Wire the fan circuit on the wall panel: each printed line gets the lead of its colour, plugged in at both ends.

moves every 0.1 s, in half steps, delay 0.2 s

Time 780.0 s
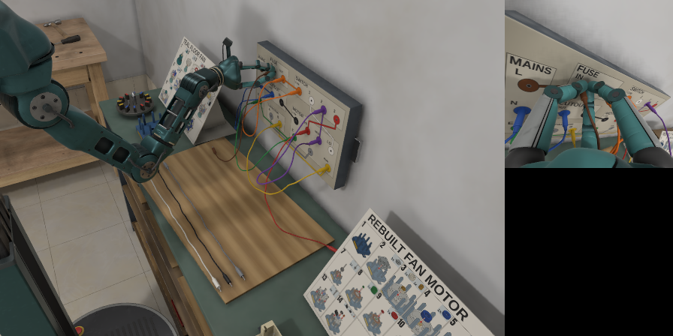C539 R512634530598500518518500402001t500489654i505503655m492505656e422673463

Rt500510497i494497497m509495495
Rt500518490i481489487m523487485
Rt500528482i469482474m535480471
Rt500533477i464479465m541476462
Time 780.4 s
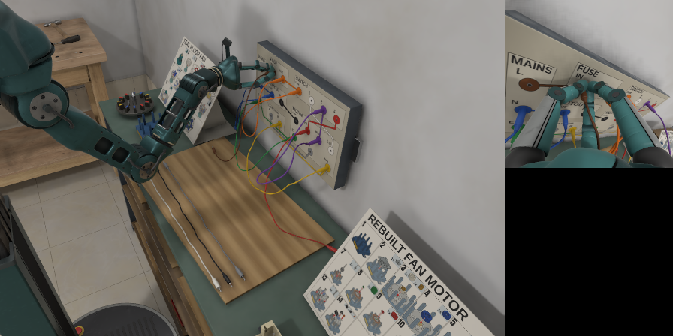C539 R512634530598500518518500402000t500490656i505503655m492505657e422673463

hold
Rt500530479i465480467m539478464
Rt500522485i474485477m529483475
Rt500505494i494496492m509495490
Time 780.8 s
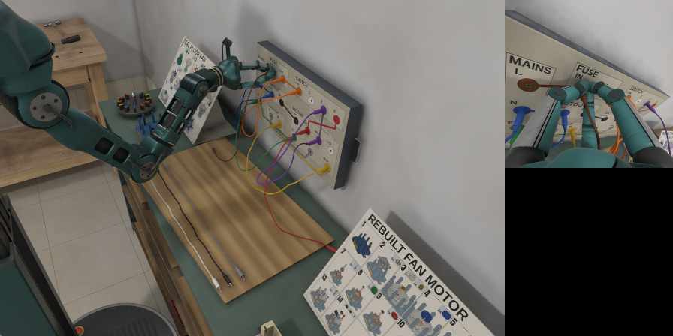C539 R512634530598500518518500402000t500493654i504502654m494504655e422673463

Rt500492498i509505498m494504496
Rt500491499i510506499m492505497
Rm493504500
Rt500494501
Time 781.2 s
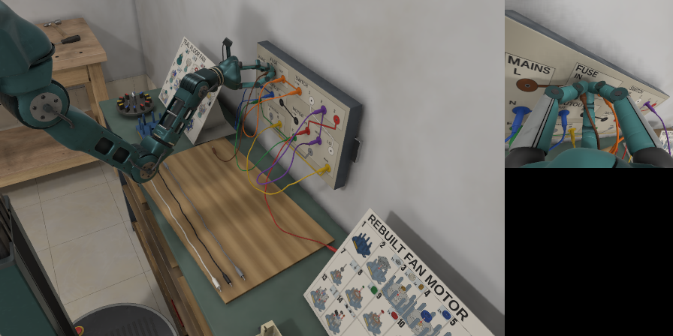C539 R512634530598500518518500402000t500490652i505503651m492504653e422673463

hold
R501508502
R500502497
R496500495
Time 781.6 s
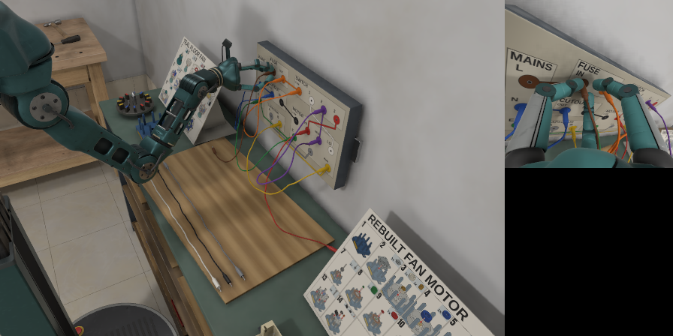C539 R512636530598501518518500402018t500481653i514508652m486508653e421673463

R488500492t500501500
R479500486t500502500
R468500480t500503500
R457500473
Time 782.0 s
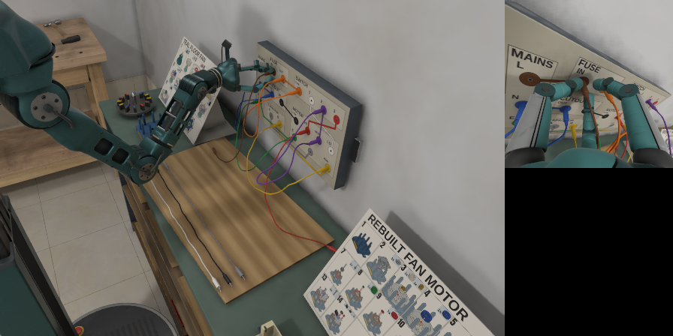C539 R511636529598501518518499402019t500480653i514508652m486508653e421674462

R444500466t500503499
R434500460
R426500457
R421500453
